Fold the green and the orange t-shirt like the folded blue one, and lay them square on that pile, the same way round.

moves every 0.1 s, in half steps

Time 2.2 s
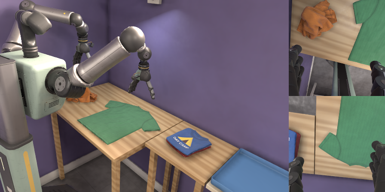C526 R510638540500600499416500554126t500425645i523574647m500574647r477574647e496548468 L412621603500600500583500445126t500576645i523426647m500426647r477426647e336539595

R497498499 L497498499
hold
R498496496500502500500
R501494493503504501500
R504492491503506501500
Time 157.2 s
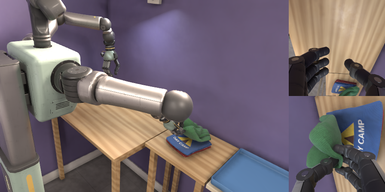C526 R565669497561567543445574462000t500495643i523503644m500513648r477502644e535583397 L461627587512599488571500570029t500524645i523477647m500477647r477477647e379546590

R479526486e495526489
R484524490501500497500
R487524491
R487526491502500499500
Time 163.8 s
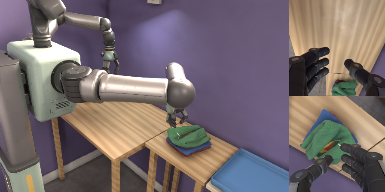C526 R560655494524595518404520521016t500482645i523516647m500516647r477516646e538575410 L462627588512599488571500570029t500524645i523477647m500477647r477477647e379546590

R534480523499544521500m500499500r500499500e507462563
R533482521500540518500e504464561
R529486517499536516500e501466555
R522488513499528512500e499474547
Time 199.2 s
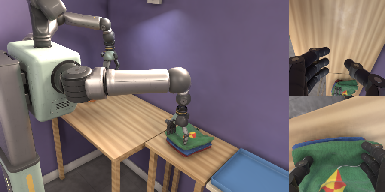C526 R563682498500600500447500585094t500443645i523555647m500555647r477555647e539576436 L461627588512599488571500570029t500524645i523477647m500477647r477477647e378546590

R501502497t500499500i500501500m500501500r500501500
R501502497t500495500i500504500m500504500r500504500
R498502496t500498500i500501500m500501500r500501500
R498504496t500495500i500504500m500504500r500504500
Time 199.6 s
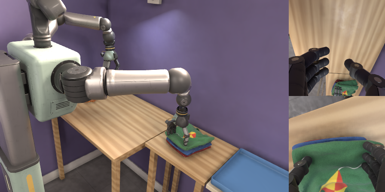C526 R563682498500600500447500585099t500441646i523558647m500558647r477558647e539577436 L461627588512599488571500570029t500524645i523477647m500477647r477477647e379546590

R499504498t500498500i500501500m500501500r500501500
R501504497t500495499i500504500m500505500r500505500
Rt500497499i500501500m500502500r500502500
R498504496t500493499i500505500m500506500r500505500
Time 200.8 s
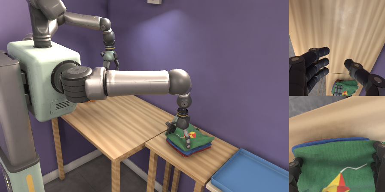C526 R564684497500600500447500585126t500423643i523577646m500578645r477577646e540578436 L461627588512599488571500570029t500524645i523477647m500477647r477477647e379546590

R497500499t500504503i500498501r500503499
Rt500505503i500495501m500498501
Rt500506503i500496501m500495502r500498501
Rm500494502r500497501
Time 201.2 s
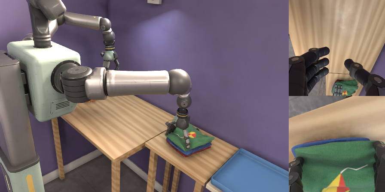C526 R564684497500600500447500585126t500426646i523575646m500578645r477580645e540578436 L461627588512599488571500570029t500524645i523477647m500477647r477477647e379546590

Rm500495502r500496502
Rt500503501m500495501r500496501
Rt500502501m500496501r500496501
Rm500496501r500495501
Rt500501500
Rt500501500m500498501
Rt500500501m500498502r500497501
Rt500499500
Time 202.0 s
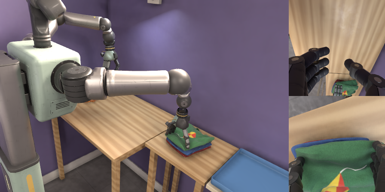C526 R564684497500600500447500585126t500426646i523574646m500574646r477574646e540578436 L461627588512599488571500570029t500524645i523477647m500477647r477477647e379546590

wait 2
Rr500498501
hold
Rt500499499
R498494496m500499500
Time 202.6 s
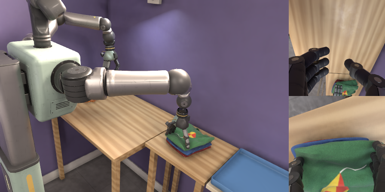C526 R564684497500600500447500585126t500425645i523574646m500573647r477574646e540578436 L461627588512599488571500570029t500524645i523477647m500477647r477477647e379546590

R498488496r500498501
R499480498
R499472498r500501500
R499466498m500501499
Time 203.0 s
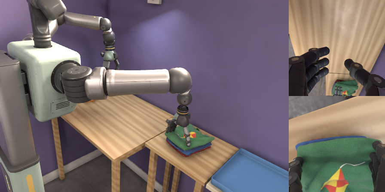C526 R564680497500600500447500585126t500425645i523574646m500572647r477573647e540576435 L462627588512599488571500570029t500524645i523477647m500477647r477477647e379546590

R499462498
R497462499
R498462501m500501500
R498466501
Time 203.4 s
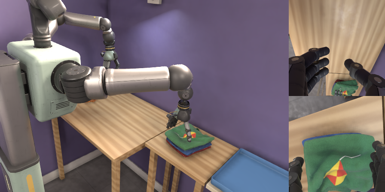C526 R564672497500600500447500585126t500425645i523574646m500574647r477574647e539572433 L461627588512599488571500570029t500524645i523477647m500477647r477477647e378546590

R499468498t500502500i500497500m500498500r500497500
R499470498t500504502i500497501m500497501r500498501
R500472500t500501500i500499500m500499500r500500499e497482508
R503472501t500503500i500497500m500498500r500498500
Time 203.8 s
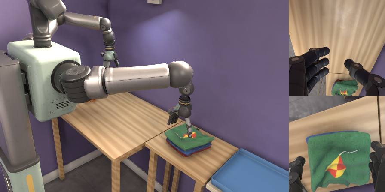C526 R564666497500600500447500585126t500427646i523572647m500572647r477572647e539569432 L461627588512599488571500570029t500524645i523477647m500477647r477477647e379546590

R504470503t500504500i500496500m500496500r500496500
R504470503t500504500i500496500r500496500
R504470504t500503500i500496500m500496500r500496500
R506474504t500503499i500496499m500497499r500497499
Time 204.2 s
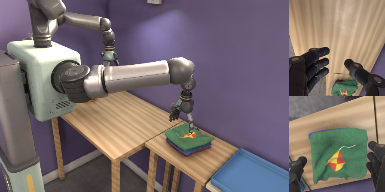C526 R566660498500600500447500585118t500431646i523566647m500567647r477567647e538566433 L461627588512599488571500570029t500524645i523477647m500477647r477477647e379546590

R506476504500498500500i500496499m500497499r500496499
R504480504t500503500i500496500m500496500r500496500
R504484503t500503500i500495500m500495500r500495500
R502488499t500503500i500495500m500495500r500495500
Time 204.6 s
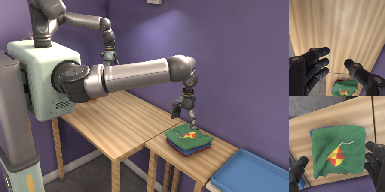C526 R567656499500600501446499584110t500435645i523561647m500562647r477562647e538564434 L461627588512599488571500570029t500524645i523477647m500477647r477477647e379546590

R499492498t500503500m500495500r500495500
Rt500503500
Rt500503500r500499500
Rt500504500
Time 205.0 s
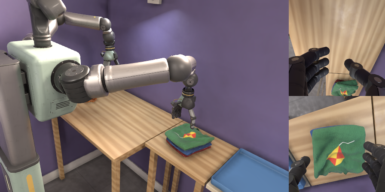C526 R567656499500600500446499584103t500438645i523558646m500558647r477558647e538564434 L461627588512599488571500570029t500524645i523477647m500477647r477477647e379546590

Ri500497500m500498500r500497500
R496498502t500501500i500498500r500498500
R494498505t500501500i500499500m500500499r500499500
R492500511500502500500t500504500i500497500m500498500r500498500
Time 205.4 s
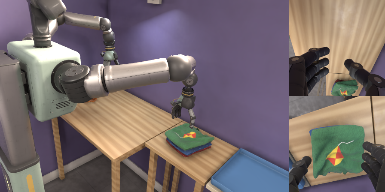C526 R567656500500600500446499584099t500440645i523557646m500557646r477557647e538564435 L461627588512599488571500570029t500524645i523477647m500477647r477477647e379546590

R487502520500506500500t500500499i500498500m500499500r500499500
R482502527500508500500t500503499i500496500m500496500r500496500
R478502536499510498500t500504499m500496500
R474502542500512500500i500495500m500495500r500495500
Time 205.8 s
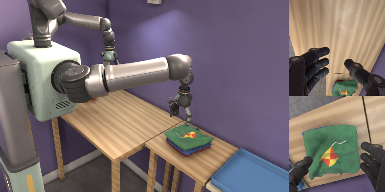C526 R563656507500600500452500588092t500444645i523553646m500553646r477553647e537565440 L461627588512599488571500570029t500524645i523477647m500477647r477477647e379546590

R471504546502514499500t500504500m500496500e491494549
R471504548502514499500t500503500i500496500m500495500r500495500e488488551
R468502552500514500500t500503500e487496554
R467504555500516500500t500504500i500496500m500496500r500496500e487508558
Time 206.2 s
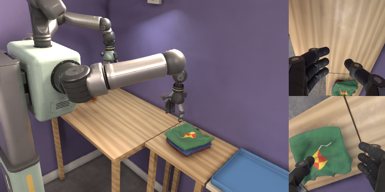C526 R557658518500600500462500592084t500447644i523549646m500548646r477549646e535563449 L461627588512599488571500570029t500524645i523477647m500477647r477477647e379546590

R469506554500516500500t500504500r500497500e486512556
R468506552500516500500t500504500i500495500m500496500r500496500e484512553
R470504551502514499500t500504500e483510551
R471504548502514499500t500504500i500496500m500496500r500496500
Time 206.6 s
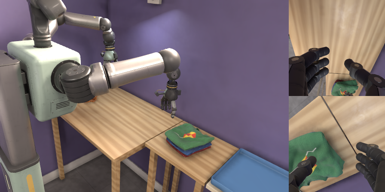C526 R550659529500600500473500596076t500451644i523544646m500545646r477545646e532565460 L461627588512599488571500570029t500524645i523477647m500477647r477477647e378546590

R472504543502512499500t500504500
R477504538500512500500t500504500i500496500m500496500r500496500
R480502532500510500500t500504500
R484502526502508499500t500505500i500496500m500495500r500495500
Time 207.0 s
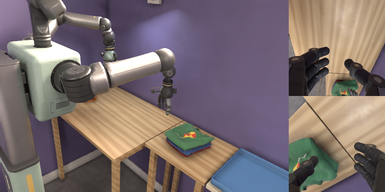C526 R546660538500600500481500598069t500455644i523541646m500541646r477541646e528567469 L461627588512599488571500570029t500524645i523477647m500477647r477477647e378546590

R488500517t500505500
R493498508500502500500t500503500m500499500r500499500
Rt500507500i500496500m500497500r500497500
Rt500502500i500499500m500499500r500499500
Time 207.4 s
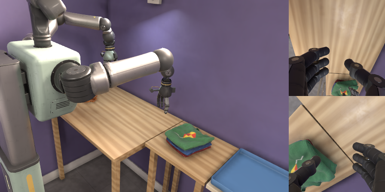C526 R544660540500600500483500598060t500460645i523538646m500538646r477538646e527568471 L461627588512599488571500570029t500524645i523477647m500477647r477477647e378546590

Rt500505500i500498500m500497500r500497500
Rt500499500i500501500m500501500r500501500
Rm500501500r500501500
Rm500501500r500501500
R500500496
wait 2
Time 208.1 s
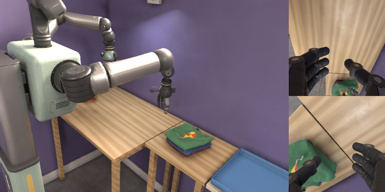C526 R545661540500600500483500598060t500460644i523538646m500538646r477538646e527568471 L461627588512599488571500570029t500524645i523477647m500477647r477477647e378546590

R498498496
hold
B500499500
B497493501
B491482503
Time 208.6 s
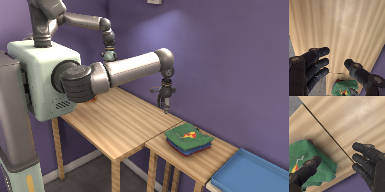C526 R545661539500600499482501598060t500460644i523538646m500538646r477538646e528568470 L461628587512598487571500570029t500524645i523477647m500477647r477477647e379546589

B485468507
B480456509
B477450510
B477451509
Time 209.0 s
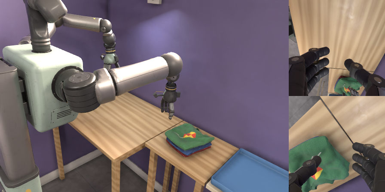C526 R551660521500600500480500598060t500460644i523538646m500538646r477538646e534568455 L466627567512599488569500572029t500524645i523477647m500477647r477477647e382546571

B481457508
R496500506500500500500 B487470506
B493485504
B498492504
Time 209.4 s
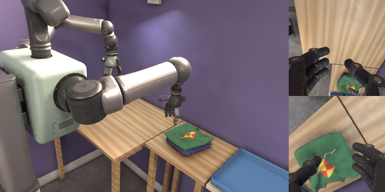C526 R554661512500600500478499598060t500460644i523538646m500538646r477538646e539568444 L469627557512599489568500573029t500524645i523477647m500477647r477477647e386546556

B500485509
B501469518
B500454525
B500446529
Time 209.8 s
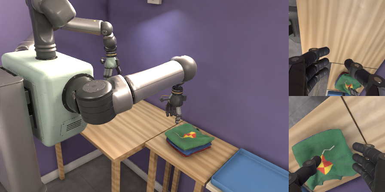C526 R559660512500600500472500596060t500460644i523538646m500538646r477538646e547568442 L470627552514598489563500577029t500524645i523477647m500477647r477477647e388546546

B500445529
B500451527
B500462522
B501477515
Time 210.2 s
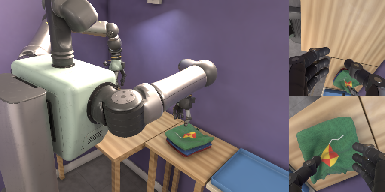C526 R568661509500600500465500594060t500460644i523538646m500538646r477538646e561568439 L477627541514599491557500582029t500524645i523477647m500477647r477477647e394546530

B501490507
B504489507
B508477514
B513462524
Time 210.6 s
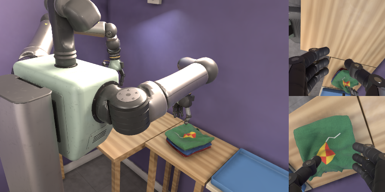C526 R569660512501600500462500592060t500460644i523538646m500538646r477538646e567568440 L477627542515598490554500584029t500524645i523477647m500477647r477477647e397546526

R513504491 B517451530
B518447531
B517451529
B513462524
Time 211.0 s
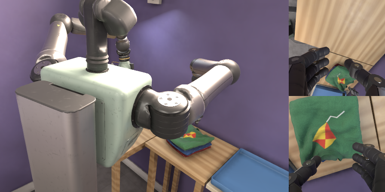C526 R584661517499600500454499589060t500460644i523538646m500538646r477538646e585568446 L491627538514599492547500588029t500524645i523477647m500477647r477477647e408546516

B509475517
B504490508
hold
hold
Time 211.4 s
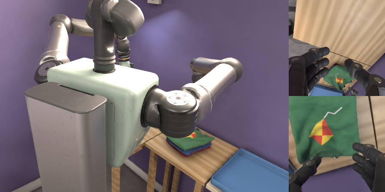C526 R584660519500600500452500588060t500460644i523538646m500538646r477538646e590568448 L489627538516598492545500589029t500524645i523477647m500477647r477477647e410546513

hold
hold
hold
hold
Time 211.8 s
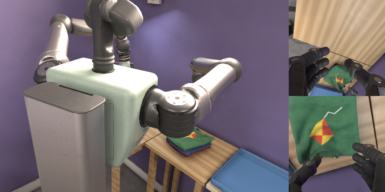C526 R585661519500600500452500588060t500460644i523538646m500538646r477538646e590568448 L490627538515599492545500589029t500524645i523477647m500477647r477477647e411546514

hold
hold
hold
hold
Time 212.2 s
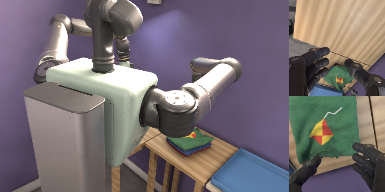C526 R584660519500600500452500588060t500460644i523538646m500538646r477538646e590568448 L490627538515599492545500589029t500524645i523477647m500477647r477477647e411546513

R501498497 L501502497
Re494508505 L501510497e507512501
Re495512503 L499518498e507522501
R498496496e495516503 L499524498e505528502
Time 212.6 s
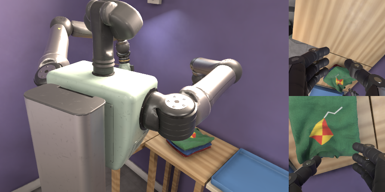C526 R584661519500600500452500588060t500460644i523538646m500538646r477538646e590569448 L490630538515599492545500589029t500524645i523477647m500477647r477477647e411548513

Re495516503 L501526497e505530502
Re492518502 L500532496e505536502
Re490520503 L498536496e505540502
Re490522503 L499536498e505540502
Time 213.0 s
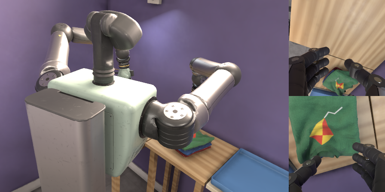C526 R584660519500600500452500588060t500460644i523538646m500538646r477538646e590572447 L490638538515599492545500589029t500524645i523477647m500477647r477477647e411556514

R499498498e490522503 L499536498e507540501
Re488520504 L501536497e507540501
Re488520504 L500532496e505536502
Re489518505 L500526496e505530502
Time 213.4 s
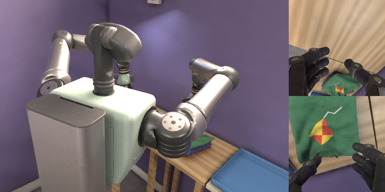C526 R584660519500600500452500588060t500460644i523538646m500538646r477538646e588576447 L490646538515599492545500589029t500524645i523477647m500477647r477477647e411564513

R500500496e491516504 L499522498e505526502
Re492512506 L499516498e505518502
L499508498e505510502
hold
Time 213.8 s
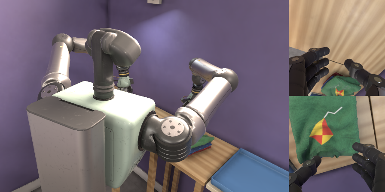C526 R584660519500600500452500588060t500460644i523538646m500538646r477538646e588578446 L490649538515599492545500589029t500524645i523477647m500477647r477477647e411568513

hold
hold
R499502498t500502500i500499500m500499500r500499500 L505502497500504500500
R499504503t500506500i500497500m500497500r500497500e487498511 L513506498501508497500t500501500i500499500m500499500r500499500
R496504506501498497500t500503500e482494513 L521510501502514495500
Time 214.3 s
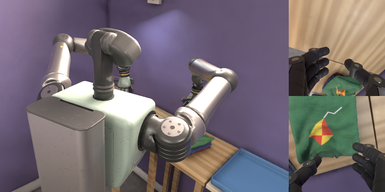C526 R584661520500600500452500588058t500461645i523537646m500537646r477537647e587578447 L491650538516598492548499588029t500524645i523477647m500477647r477477647e412568514

R495504512t500504500e480496514 L528512502501518493500
R492508515502496499500t500501500e478500518 L535518503502524490500t500502500i500499500m500499500r500499500
R495508516501496497500t500503500i500496500m500496500r500496500e476502519 L545522504503530487500t500501500
R493510517503496496500t500504500i500498500m500498500r500498500 L550524506503532487500t500502500i500498500m500498500r500498500
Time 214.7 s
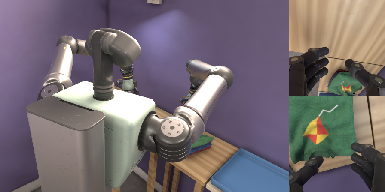C526 R583663523502600501450500586053t500464645i523535646m500535646r477535647e583577450 L499654539521597490562495578032t500525645i523476647m500476647r477476647e416570516

R492510520503496496500t500501500i500499500m500499500r500499500 L552524505502534486500i500499500m500499500r500499500
R492512520503494496500t500502500i500497500m500497500r500497500 L555528506504536485500t500502500i500498500m500498500r500498500
R492512520t500502500i500499500m500499500r500498500 L554528509504536485500i500499500m500499500r500499500
R493512517501496497500t500507499i500496500m500496500r500496500 L553526507503534483500t500502500i500498500m500498500r500498500
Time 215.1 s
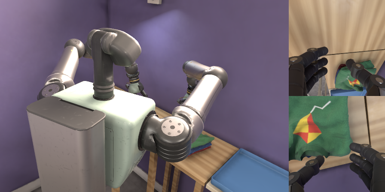C526 R581665528504600502447500585048t500467645i523532646m500532646r477532647e579579453 L511660542528595485580486559035t500527645i523474647m500474647r477474647e424574518

R493512517503496496500t500502500i500498500m500498500r500498500 L553528507503532483500t500501500i500500499m500499500r500499500
R494512514503496496500i500499500m500499500r500499500 L549526509503530483500t500502500i500498500m500498500r500498500
R496512511t500503500i500498500m500498500r500497500 L545524509503528483500t500501500i500499500m500500499r500499500
R496510509502498499500t500500501i500499500m500499500r500499500 L542524508504526480500t500502499i500498500m500498499r500498499
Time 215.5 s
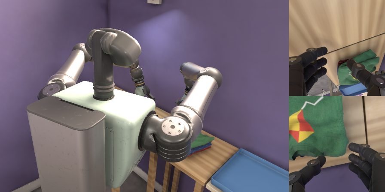C526 R580668532506600503445500583043t500470644i523531646m500530646r477530647e576581456 L522665544535591479589475539038t500529645i523473647m500473647r477473647e432580520

R498508505t500503500i500496500m500495500r500495500 L540524509505524479500t500501500i500499500m500499500r500500499
R500506500t500501500i500499500m500499500r500499500 L539524512507526479500t500502500i500498500m500498501r500498500
R501506497t500506499i500497500m500497500r500497500 L542528512508528476500m500499500
R501508497t500502500r500498500 L545530513508530471500t500502500i500498500m500499500
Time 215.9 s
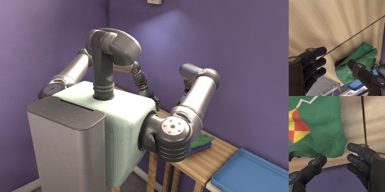C526 R580670533506600504444500583038t500472645i523528646m500528646r477527647e575583457 L531671547545586475589459519041t500530645i523472647m500471647r477471647e437586521

R501508497i500499500m500499500r500499500 L545528513510530470500i500499500
R498508496t500505499i500497499m500497499r500496499 L545528513510530470500t500502500i500498500m500498500r500498500
R498508496t500501500i500498500m500498500r500498500 L542528512512528470500i500499500r500499500
R500508496t500502500i500499500 L540528513512526470500i500498500m500498500r500498500
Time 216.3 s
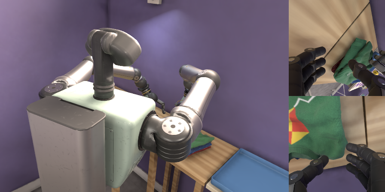C526 R580672533506600504445500583032t500475644i523526646m500525646r477524646e575584457 L541678550557576469580440496044t500532645i523470647m500470647r477470647e442596521

R501506497t500506499i500497500m500497500r500497500 L539528512512526470500t500501500i500499500
R501504497t500499500i500498500m500499500r500500501 L537524511512524474500t500502500i500498500
R500504496t500502500i500499500m500499500r500498500 L532520511511520477500i500499500m500499500r500499500
R498504496t500497501r500501500 L526516507507518479500i500499500m500498500r500499500
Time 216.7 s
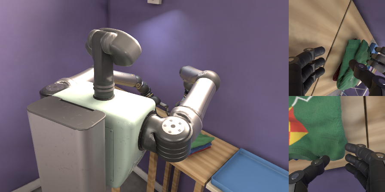C526 R581674533506600504445500583029t500477644i523524646m500524646r477523647e575585457 L550683554565567464564426477046t500533645i523469647m500469647r477469647e450607520

R498502496t500498501i500500501r500500499 L520514504507514483500i500499500
R498502496i500499501r500501500 L514510502505510488500t500502500i500498500r500498500
L507504501503506492500
Ri500499500 L504500498t500501500i500499500
